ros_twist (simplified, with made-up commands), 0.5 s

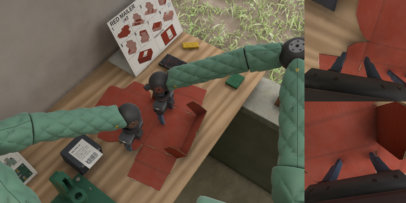R 704 -178 16, -13 -12 -98, 66 -76 0, 80. L 614 17 54, 2 -3 -100, 65 -76 3, 53. Base. Camera 41 175 1149, 54 -23 -81, -40 -92 0

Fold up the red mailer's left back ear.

right_twist: {linear: {x: 0.001, y: -0.002, z: -0.001}, angular: {x: 0.00, y: 0.00, z: 0.00}}
right_gripper: {position: 0.080}
left_twist: {linear: {x: -0.025, y: 0.030, z: -0.030}, angular: {x: -0.19, y: -0.17, z: 0.00}}
left_gripper: {position: 0.051}
cmd_vel: {linear: {x: 0.000, y: 0.000}, angular: {z: 0.000}}
